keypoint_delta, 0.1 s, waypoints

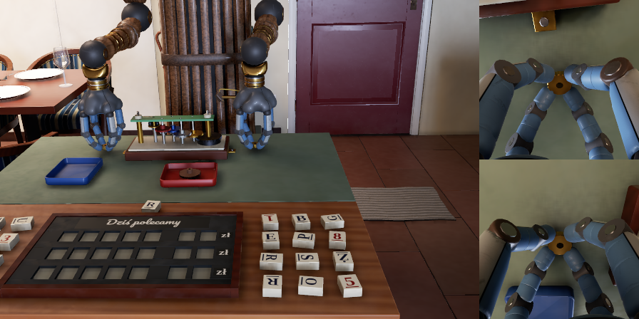R -439 548 1523, 0 100 0, 66 0 -75, 23, tips 0 -20 179, 22 0 178, 0 22 178, -21 0 178. L 34 549 1508, 0 100 0, -61 -1 80, 23, tips 0 22 178, 21 0 179, 0 -20 178, -21 0 179. Base. Camera 1337, -1 37 93, 100 3 0

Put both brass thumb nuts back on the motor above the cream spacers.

R507469500505499482496499517t500509496i489500495m500488494r512500494 L490471499505499485496499516t500493497i487500494m499511494r512500494 B500500500
